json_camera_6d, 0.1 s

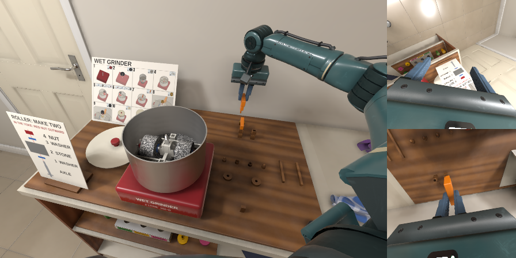R 183 -118 673, 1 63 78, -98 -13 13, 13. L -477 97 215, -29 46 84, -65 -74 17, 96. Base. Camera 1431, 0 -75 -66
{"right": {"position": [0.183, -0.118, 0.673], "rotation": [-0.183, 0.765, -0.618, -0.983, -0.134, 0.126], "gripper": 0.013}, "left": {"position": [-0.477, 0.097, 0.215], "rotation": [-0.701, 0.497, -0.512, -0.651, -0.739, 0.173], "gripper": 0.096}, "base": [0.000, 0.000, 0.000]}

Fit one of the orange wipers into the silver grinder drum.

{"right": {"position": [0.134, -0.125, 0.635], "rotation": [-0.134, 0.760, -0.636, -0.991, -0.109, 0.079], "gripper": 0.000}, "left": {"position": [-0.477, 0.098, 0.215], "rotation": [-0.701, 0.497, -0.512, -0.651, -0.739, 0.173], "gripper": 0.096}, "base": [0.000, 0.000, 0.000]}
